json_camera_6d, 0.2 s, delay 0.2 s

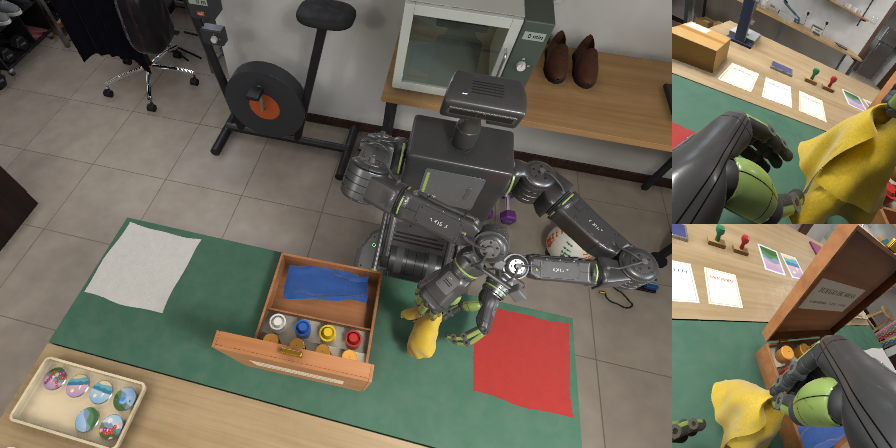R 224 202 916, -1 55 84, -84 45 -31, 0, tips 14 45 124, 21 54 127, 3 51 126, -13 47 121, -28 49 109. L 285 260 1018, -87 37 34, -14 -83 54, 32, tips 15 -23 124, 21 -70 126, 4 -70 126, -12 -71 122, -28 -73 109. Base. Camera 1864, 1 -54 -84
{"right": {"position": [0.224, 0.202, 0.916], "rotation": [0.548, 0.704, -0.451, -0.836, 0.453, -0.310], "gripper": 0.000, "thumb": [0.014, 0.045, 0.124], "index": [0.021, 0.054, 0.127], "middle": [0.003, 0.051, 0.126], "ring": [-0.013, 0.047, 0.121], "little": [-0.028, 0.049, 0.109]}, "left": {"position": [0.285, 0.260, 1.018], "rotation": [-0.478, -0.417, -0.773, -0.141, -0.832, 0.536], "gripper": 0.032, "thumb": [0.015, -0.023, 0.124], "index": [0.021, -0.070, 0.126], "middle": [0.004, -0.070, 0.126], "ring": [-0.012, -0.071, 0.122], "little": [-0.028, -0.073, 0.109]}, "base": [0.000, 0.000, 0.000]}

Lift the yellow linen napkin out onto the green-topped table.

{"right": {"position": [0.224, 0.202, 0.916], "rotation": [0.548, 0.705, -0.451, -0.836, 0.452, -0.309], "gripper": 0.000, "thumb": [0.019, 0.078, 0.107], "index": [0.019, 0.031, 0.116], "middle": [0.005, 0.041, 0.120], "ring": [-0.013, 0.047, 0.121], "little": [-0.028, 0.049, 0.109]}, "left": {"position": [0.284, 0.256, 1.021], "rotation": [-0.478, -0.417, -0.773, -0.141, -0.832, 0.536], "gripper": 0.032, "thumb": [0.015, -0.024, 0.124], "index": [0.021, -0.070, 0.126], "middle": [0.004, -0.070, 0.126], "ring": [-0.012, -0.070, 0.122], "little": [-0.028, -0.073, 0.109]}, "base": [0.000, 0.000, 0.000]}
